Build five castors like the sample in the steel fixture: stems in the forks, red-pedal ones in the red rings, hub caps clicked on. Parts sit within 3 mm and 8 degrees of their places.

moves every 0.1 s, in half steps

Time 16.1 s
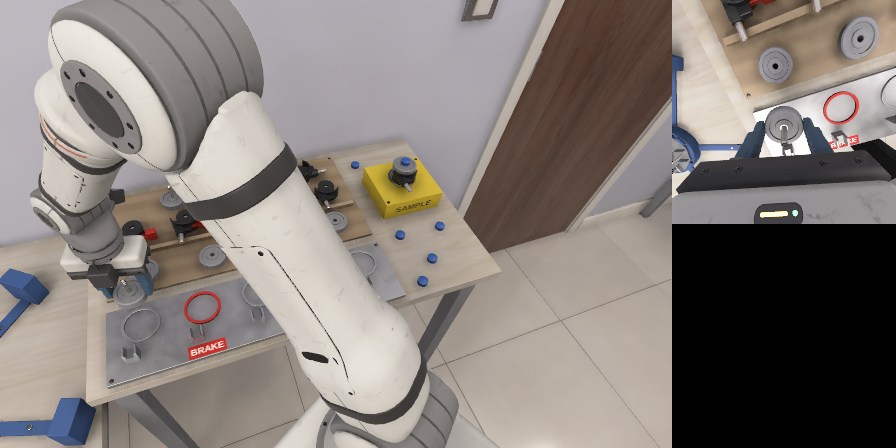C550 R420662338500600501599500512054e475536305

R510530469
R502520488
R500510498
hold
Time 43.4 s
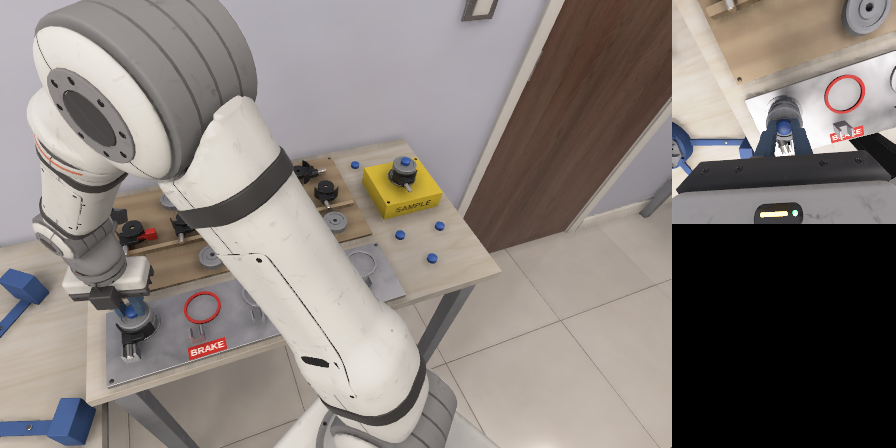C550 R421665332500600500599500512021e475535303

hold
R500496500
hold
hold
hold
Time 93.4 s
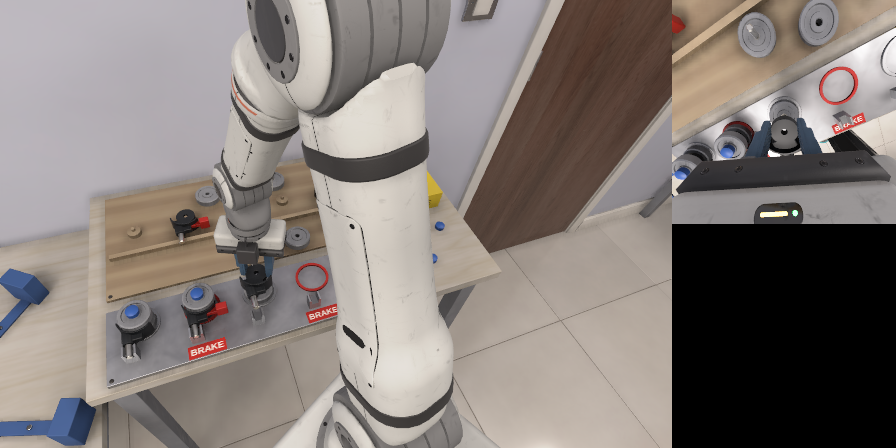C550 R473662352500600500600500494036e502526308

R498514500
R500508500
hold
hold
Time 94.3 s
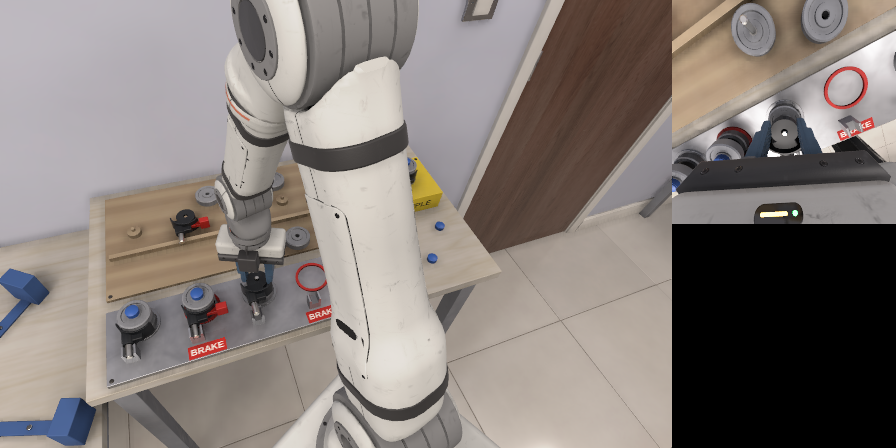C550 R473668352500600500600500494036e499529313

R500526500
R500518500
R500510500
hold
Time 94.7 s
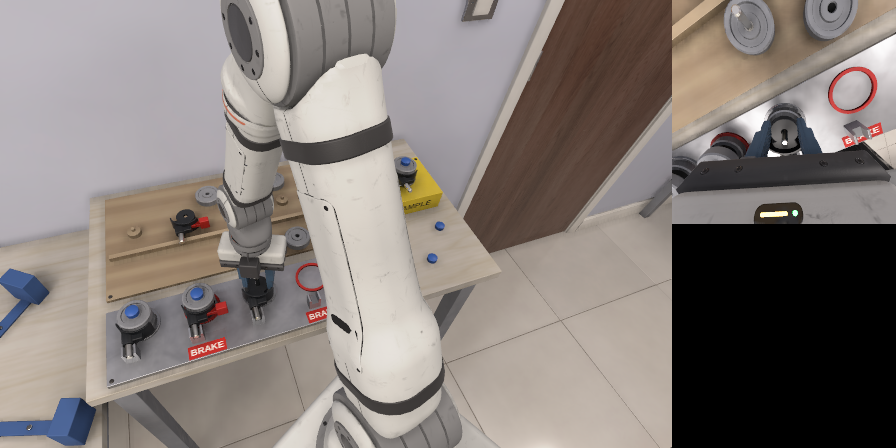C550 R473672352500600500600500495036e497531316

hold
R500502500500500500512
hold
hold
hold
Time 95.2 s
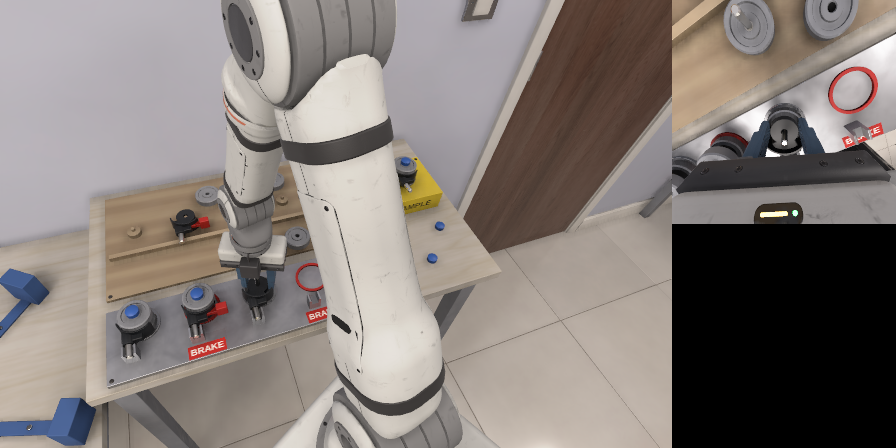C550 R473673352499600500600501495045e497531316

hold
hold
hold
R500498500
hold
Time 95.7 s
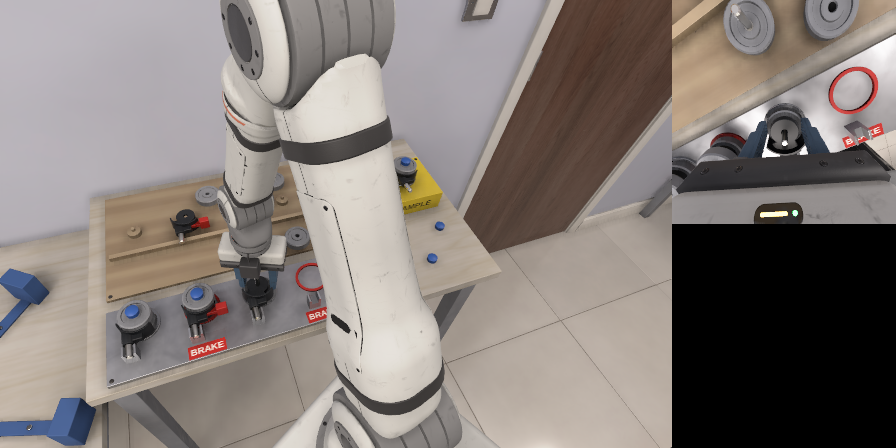C550 R473673352500600500600500495048e497531316

hold
hold
R500478500500500498520
R497458505
R479450532500498500500
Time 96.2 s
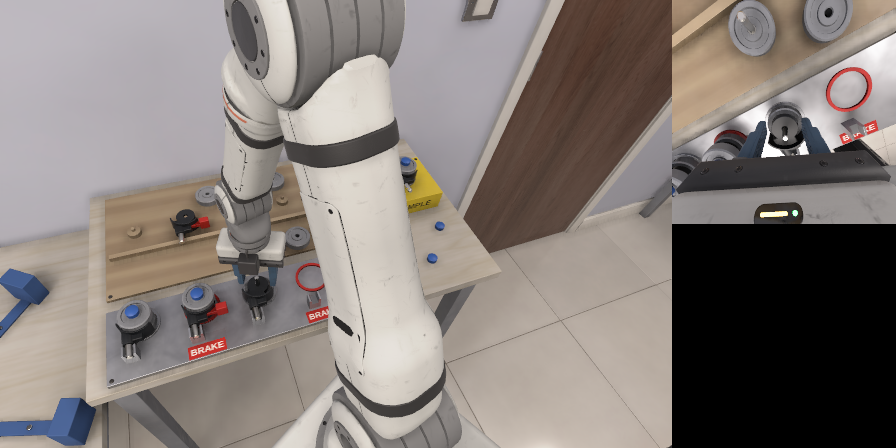C550 R473668352500600500600500495054e498529313

R463458562500496500500
R447472587500494500500
R444484593500492500500
R441494596500492500500
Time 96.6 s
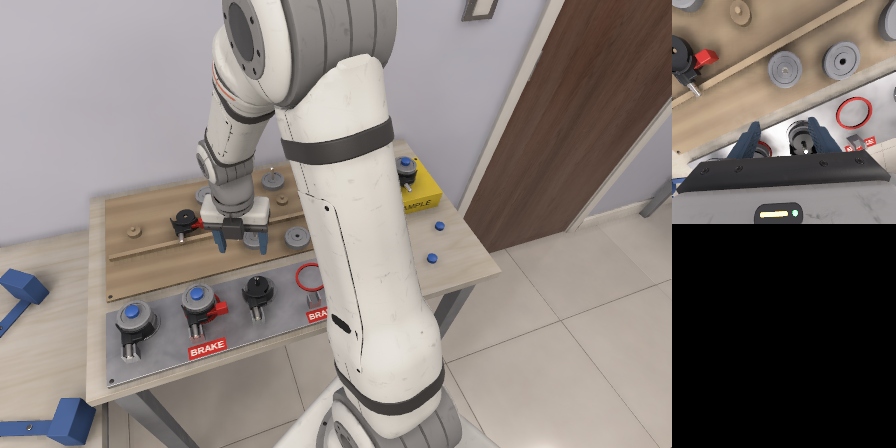C550 R465662365500600500600500498068e496531318

R441498596500492500500
R441502596500492500500
R441502596500492500500
R441504596502494500500
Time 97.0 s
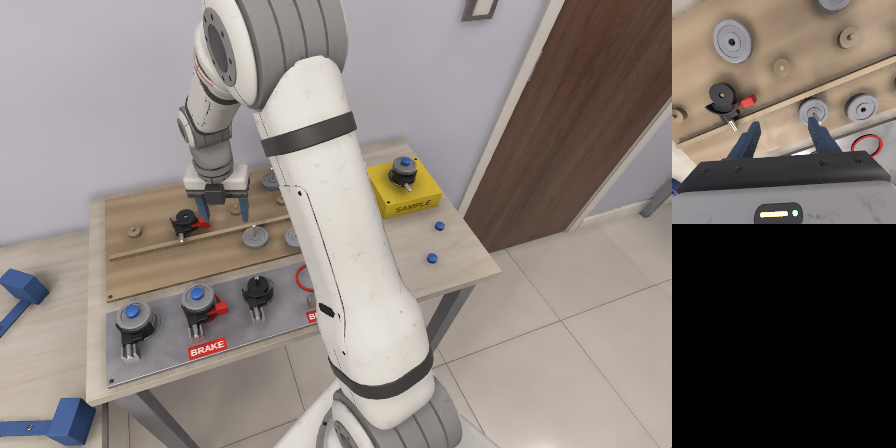C550 R452662387501600499600499504068e489540329

R441506596502494502500
R442512594502492502500
R444518593500492500500
R454526576500494500500
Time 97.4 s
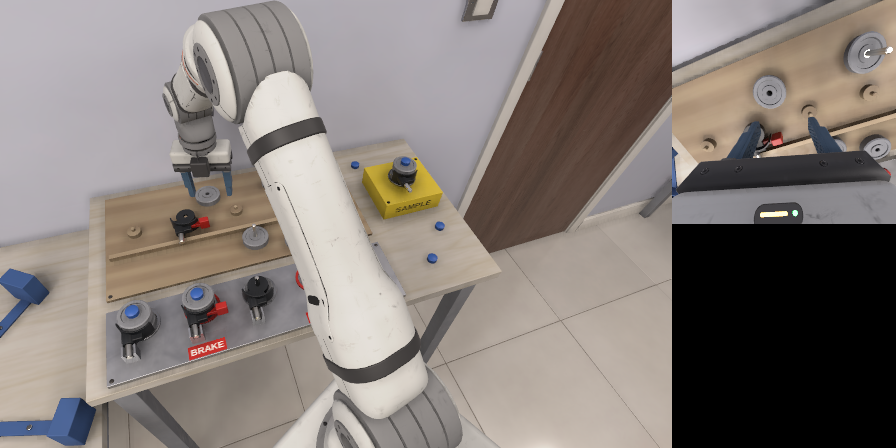C550 R441664406500600499600500509068e482554341

R466530556502496500500
R481526531
R493520513
R500512502
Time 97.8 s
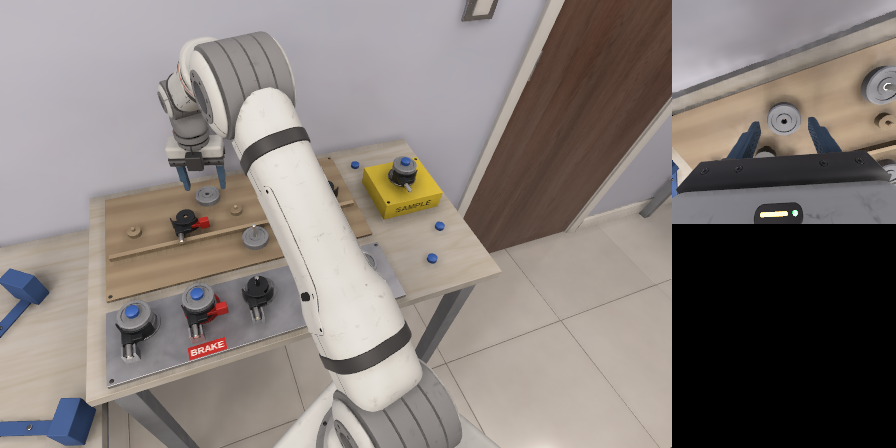C550 R436669414500600500599500511068e478562347

hold
hold
hold
hold
R500516500
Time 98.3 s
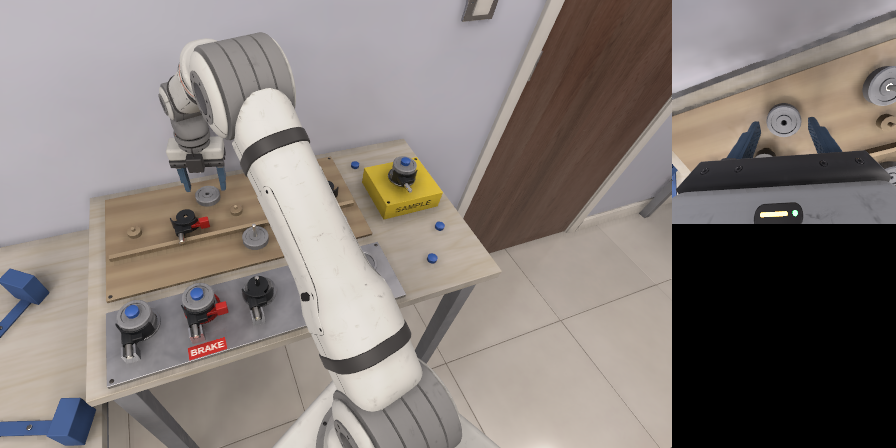C550 R436670414500600500599500511068e478563347

R500530500
R500532500
R500520500
R500508498
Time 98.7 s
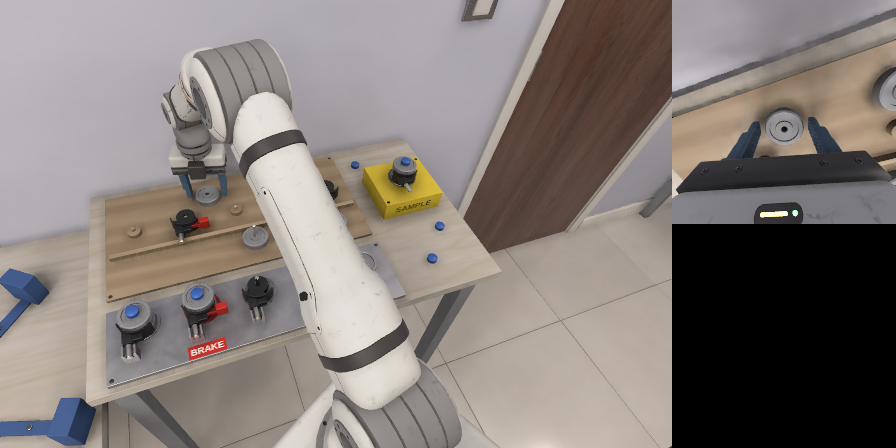C550 R436676414500600500599500511068e477565348

hold
R500500500
R500500500500500500476
hold
hold
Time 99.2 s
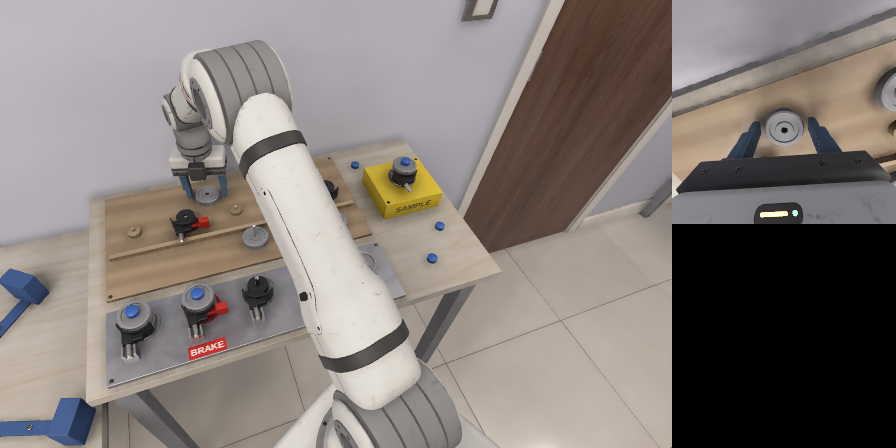C550 R436676414500600500599500511068e477565348

hold
hold
hold
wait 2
R502478498
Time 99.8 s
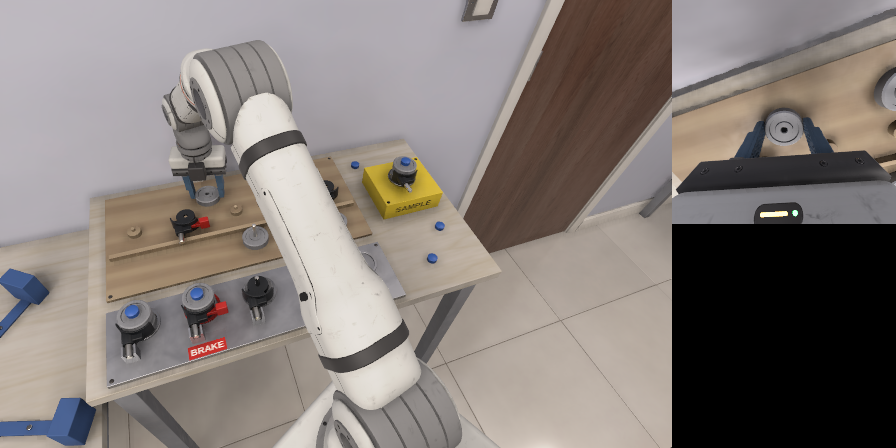C550 R436676414500600500599500511054e477565348

R506456493
R515432477
R525428456
R538440434
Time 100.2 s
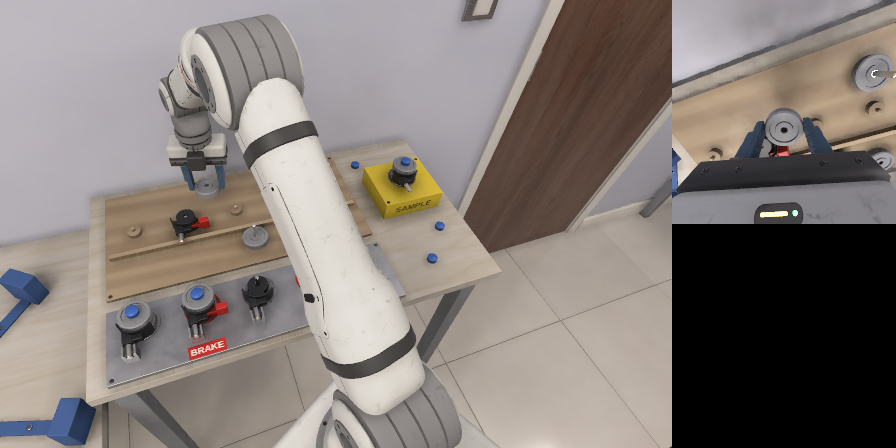C550 R439663408500600501599500511054e481556343

R550462416
R556482407
R558488406
R556492405
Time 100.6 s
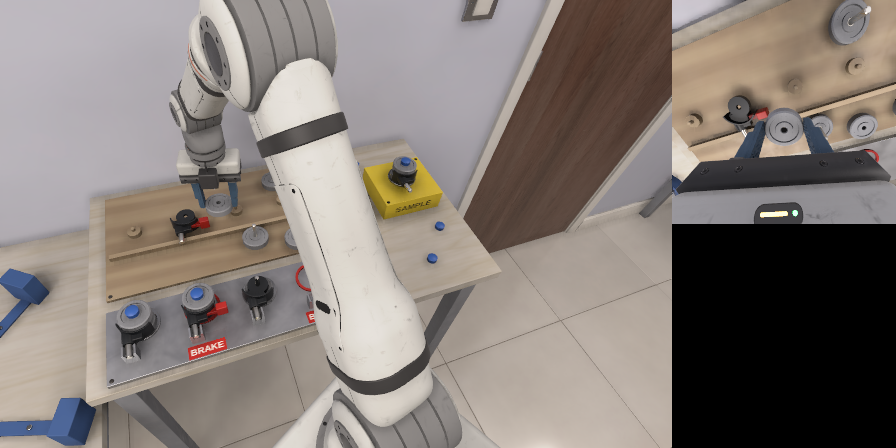C550 R449660392500600501599500511054e488542331

R557492403
R557492403498498500500
R559492404
R558494406
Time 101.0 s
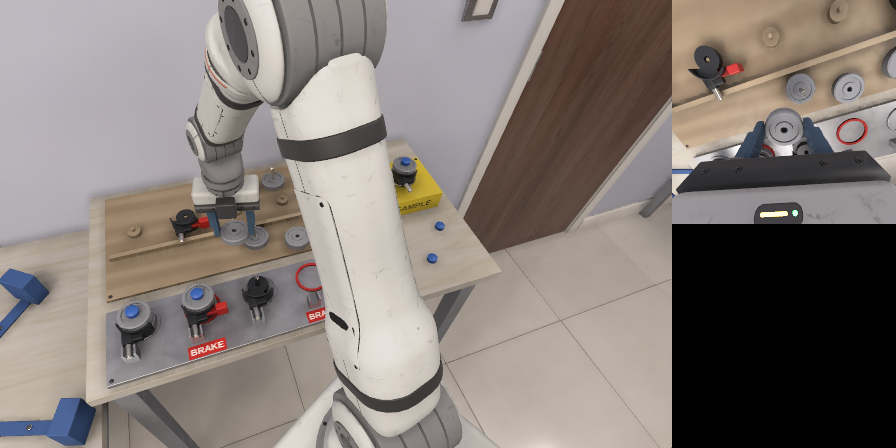C550 R462658370500600500599500512054e496532318

R556496407
R552500415
R546504426
R531510449
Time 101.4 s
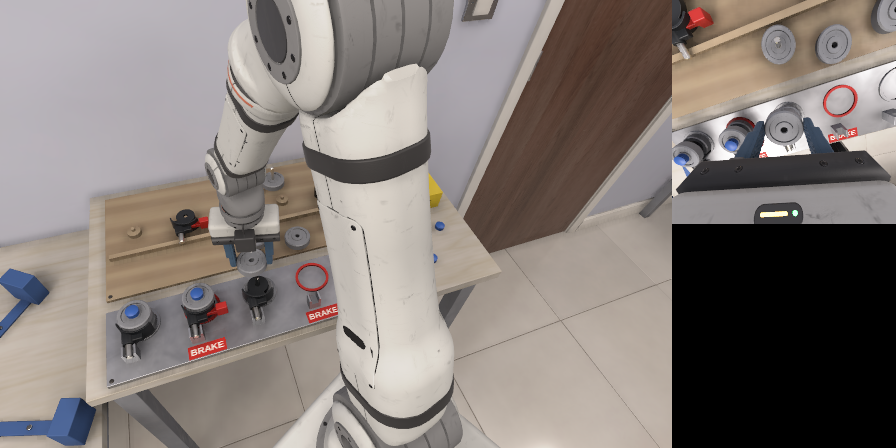C550 R472658354500600500599500512054e503526307

R517514469
R507518487
R503518496
R500516500
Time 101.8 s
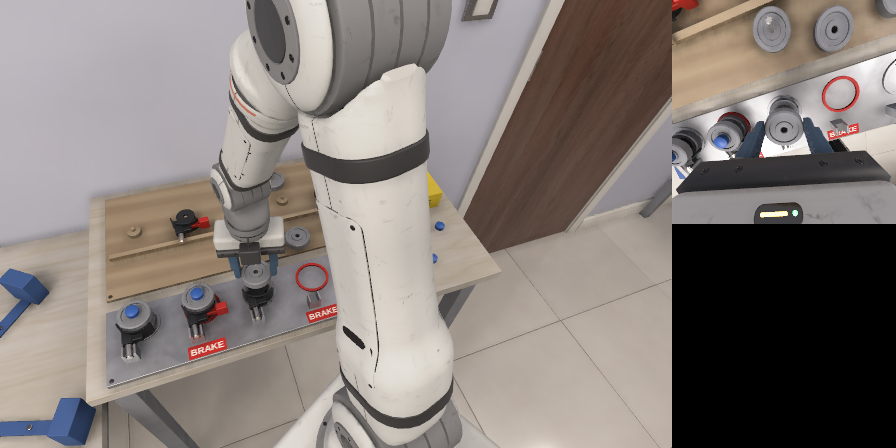C550 R473662351500600500599500512054e502526307

R500514500
R500508500
hold
hold
hold
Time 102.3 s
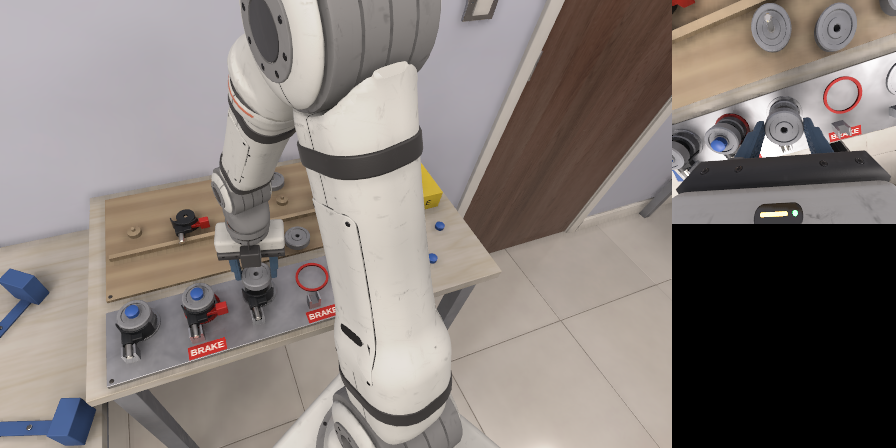C550 R473663351500600500599500512054e501526309

R500514500
R500526500
R500528500
R500520500
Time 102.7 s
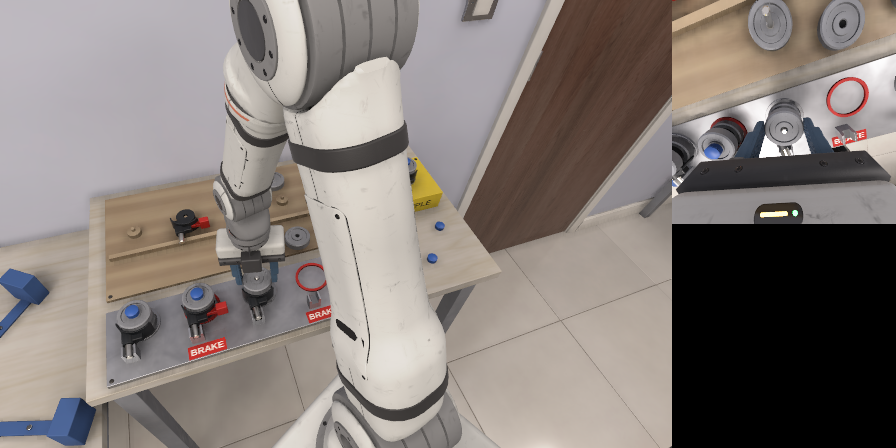C550 R473668351500600500599500512054e499528312

hold
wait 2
R500502500500500500512
hold
hold
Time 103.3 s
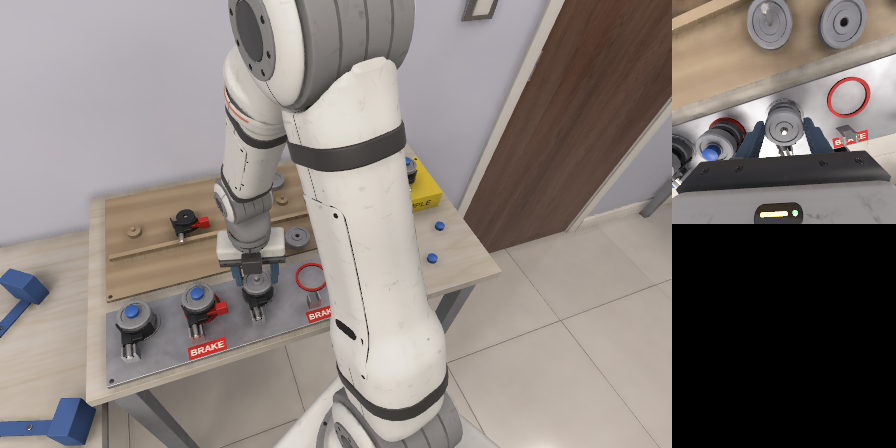C550 R473668351500600500599500512060e499529313

hold
hold
hold
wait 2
R500478500500500500467
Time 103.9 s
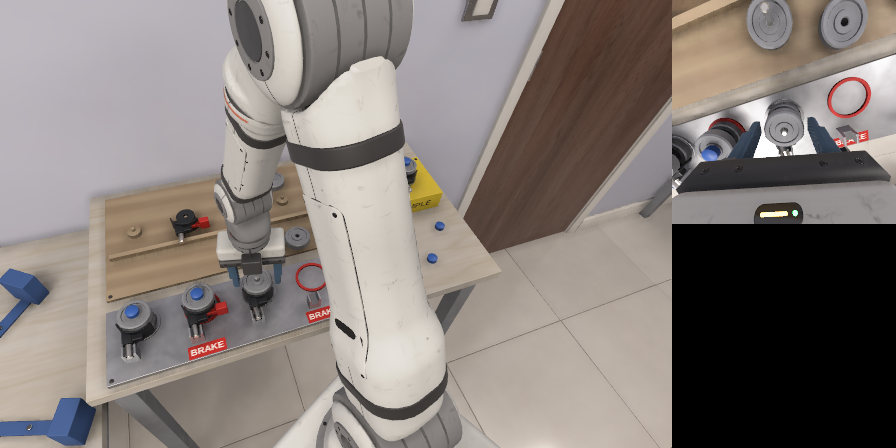C550 R473669351500600500599500512066e498529313

R506456501
R531438508
R560442516
R585466524
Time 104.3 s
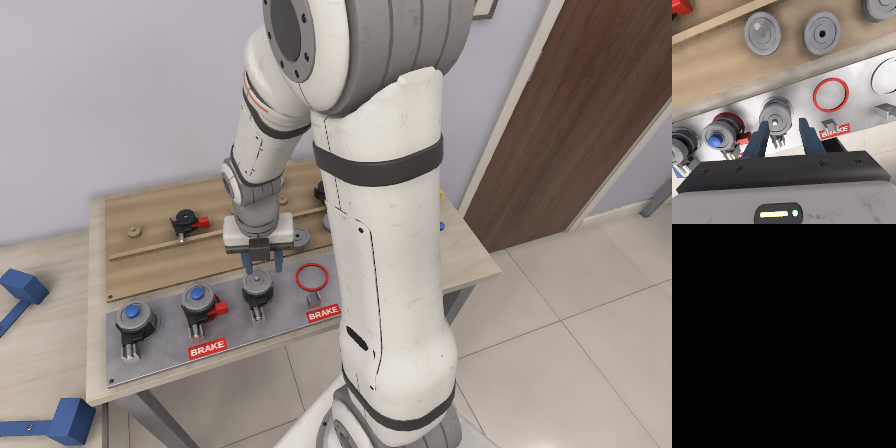C550 R479658353500600500599500512038e506524305

R600494529
R606512530
R610518531
R610518529
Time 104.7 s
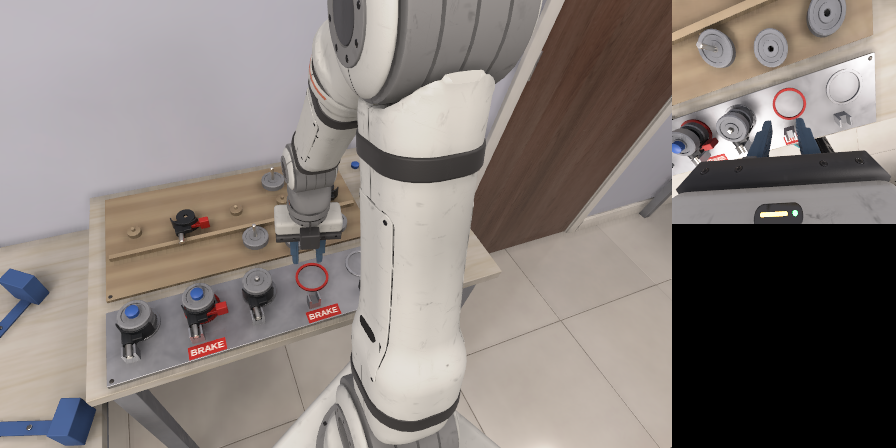C550 R497658358499600500599501512033e514524307

R610518531
R608520531
R608520531
R610518533
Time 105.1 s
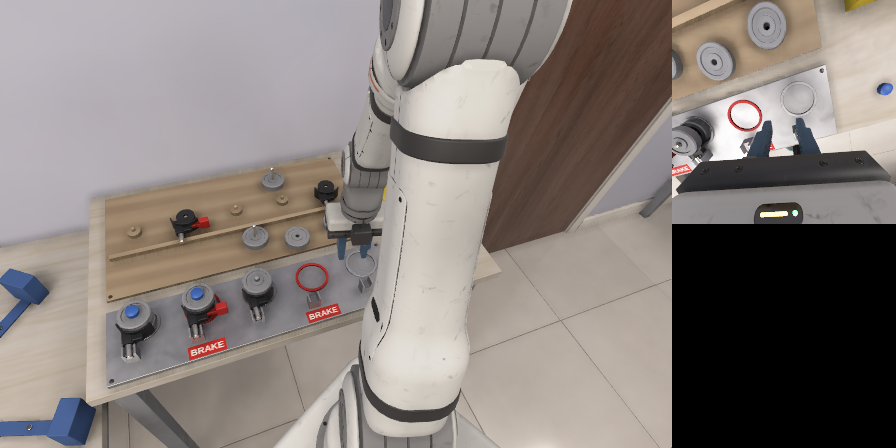C550 R521662364499600500599501512033e522525313

R610518531
R610520533
R608522531
R608524531
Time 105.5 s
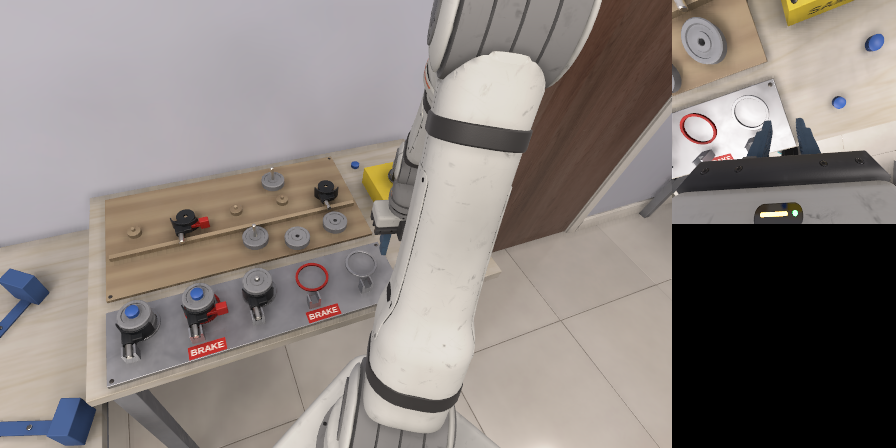C550 R540666370499600500599501512033e532529321

R606524530
R592524527
R571524521
R542522513
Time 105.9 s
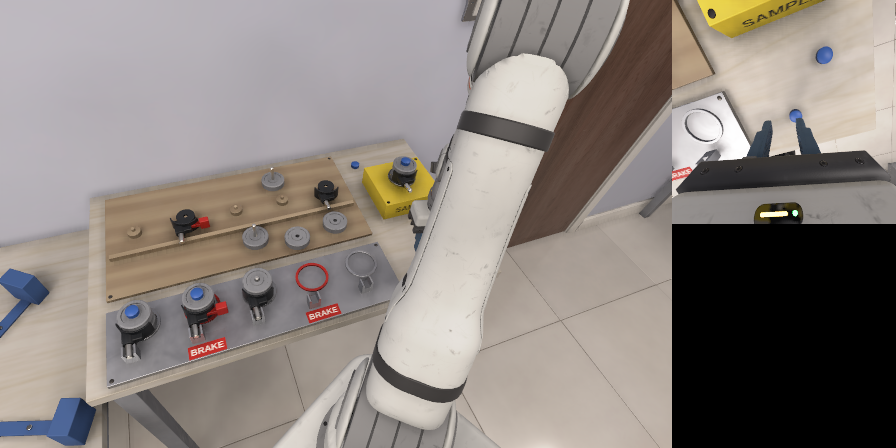C550 R562671375500600500599500512033e543534327

R519518506
R505512503
hold
R500500500
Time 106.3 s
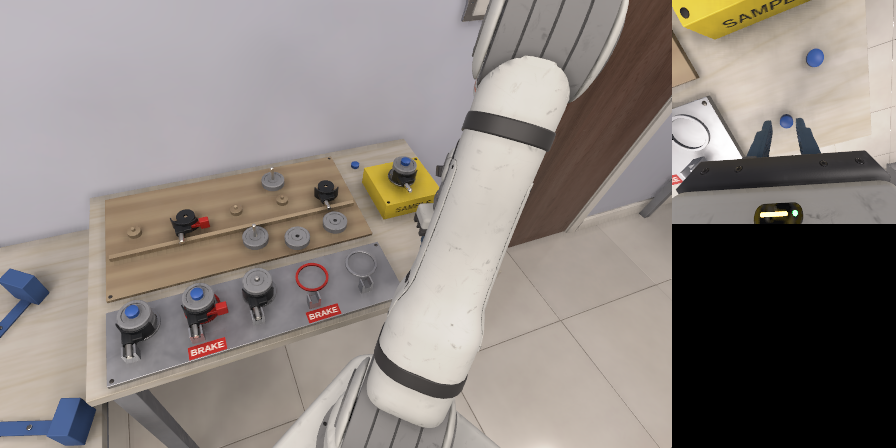C550 R564673376500600500599500512033e545536329

hold
hold
R504516499
R507532497
R507534497
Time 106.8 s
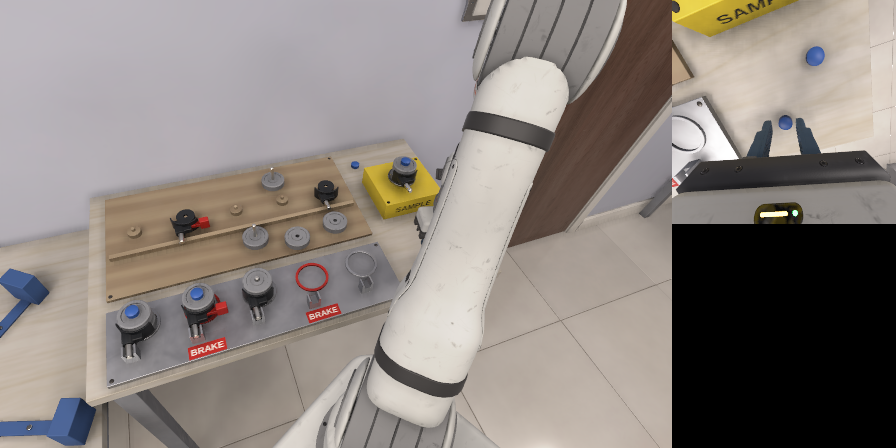C550 R565675376500600500599500512033e546538331

R502522498
R500510498
hold
R500500500
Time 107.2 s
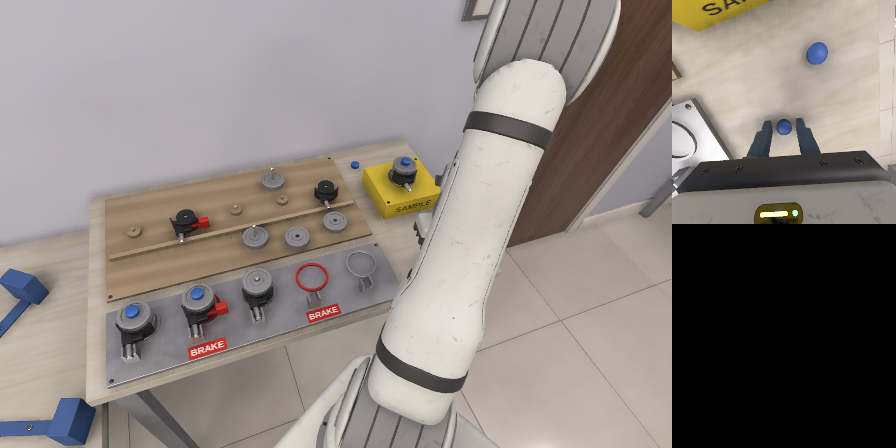C550 R565679375500600500599500512033e547539333

R500498500500500502477
hold
R500500500
hold
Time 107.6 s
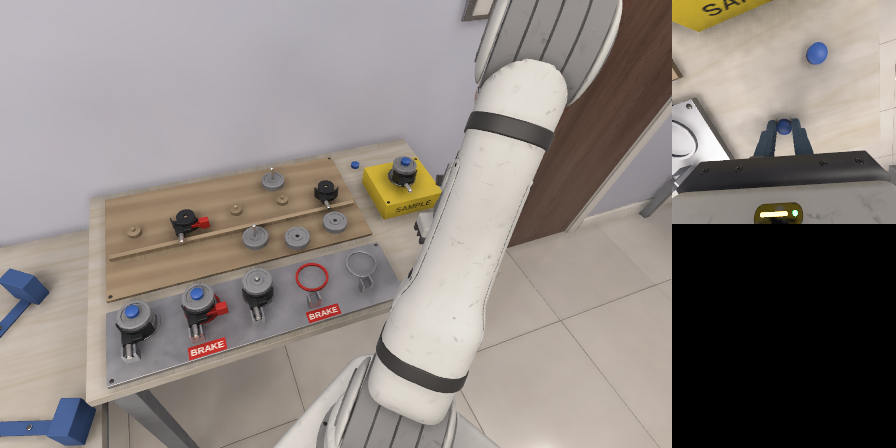C550 R565679375499600500599501512021e547539333

hold
hold
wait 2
R500480500
R494456499
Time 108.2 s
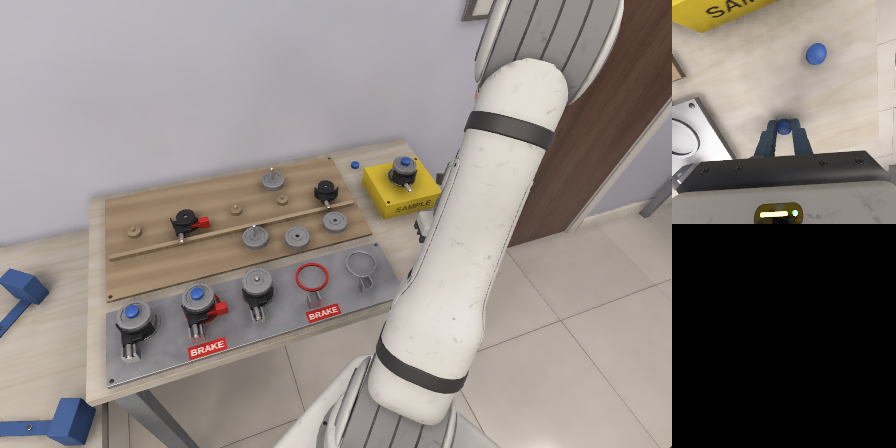C550 R565677375500600500599500512021e547539332

R475434493
R450430486
R423446478
R406468472
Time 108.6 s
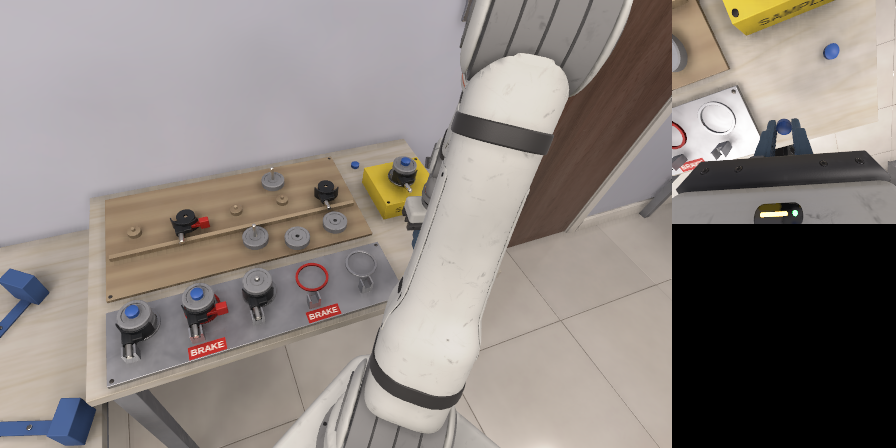C550 R556666373500600500599500512021e538531322

R395484472500500500500
R393488472
R394490470
R394490470
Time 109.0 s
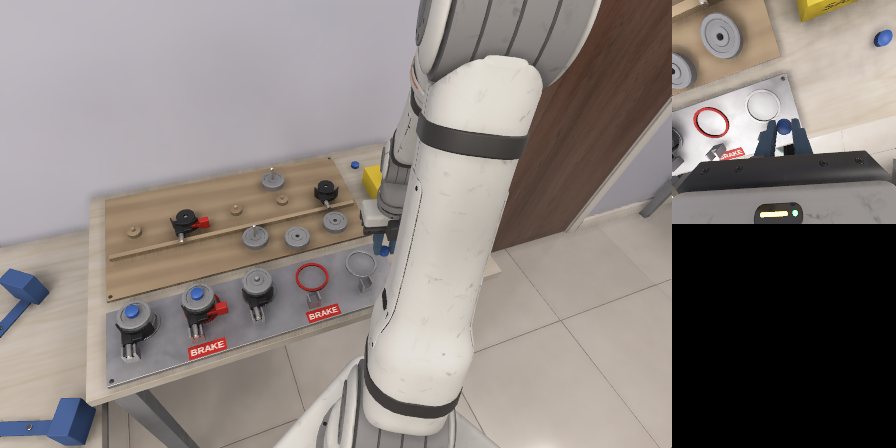C550 R532662366501600500599499512021e528526316

R393492472
R392492471
R392492469
R394490470
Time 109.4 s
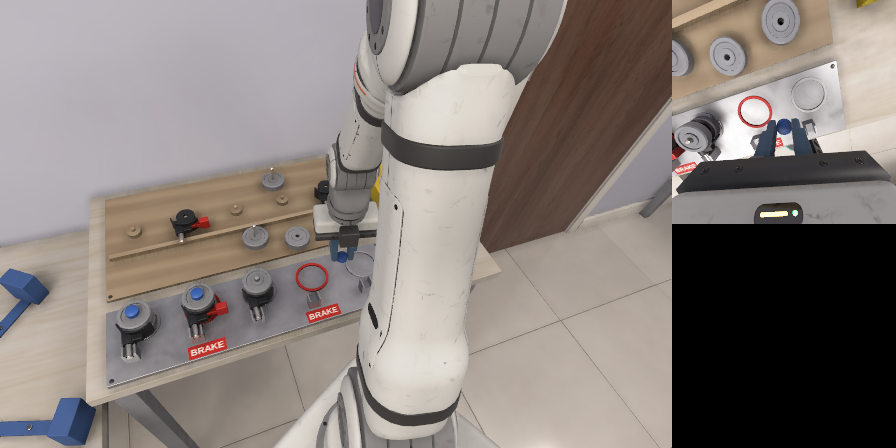C550 R511661361501600500599499512021e519524310

R393492472
R392492471
R392494471
R394494470
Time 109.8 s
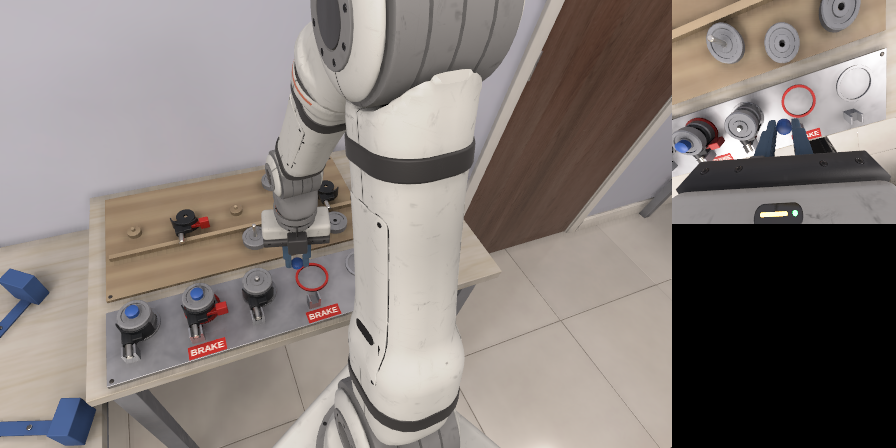C550 R489659355501600500599499512021e511524306

R403498474
R415504478
R440512485
R463516490
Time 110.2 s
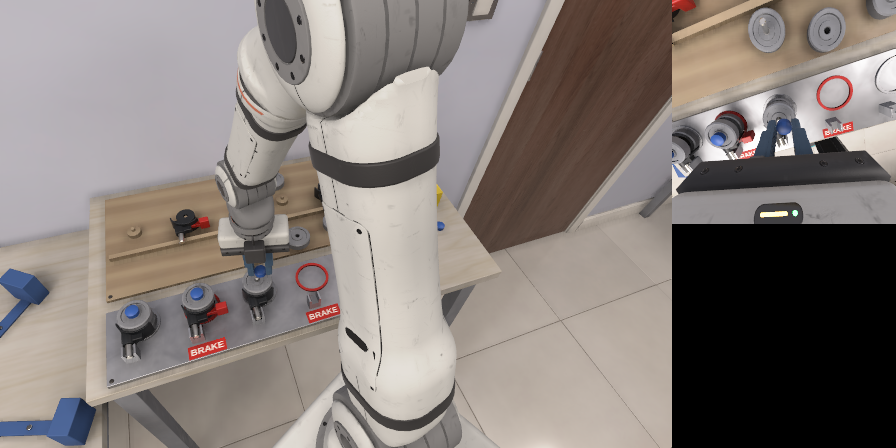C550 R474660351500600500599500512021e504525306

R484518497
R496518499
R500516500
R500514502
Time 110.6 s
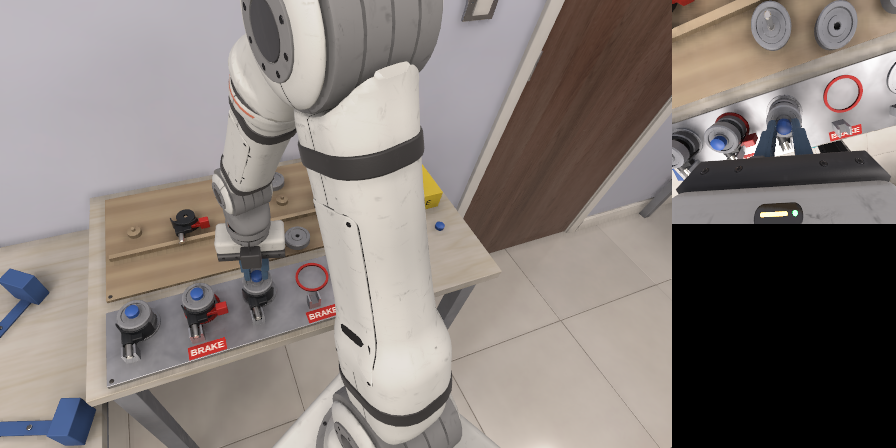C550 R473664351500600500599500512021e502526309

hold
hold
hold
R500504500
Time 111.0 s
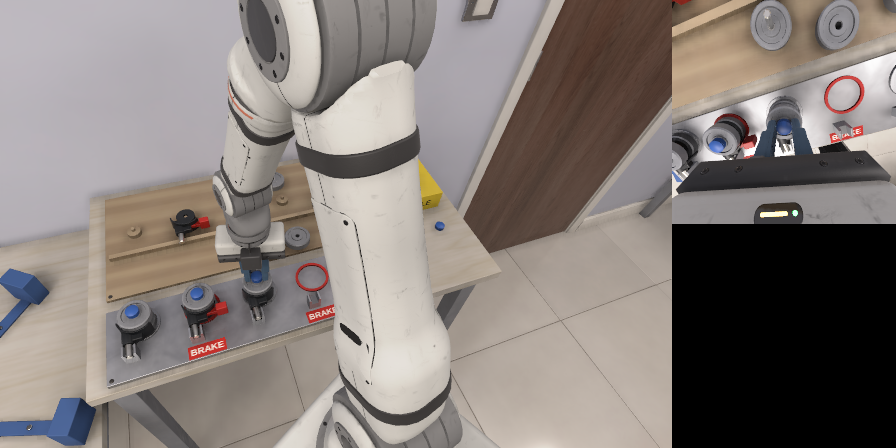C550 R473664351500600500599500512021e501527309

R500510500
R500514500
R500518500
R500518500
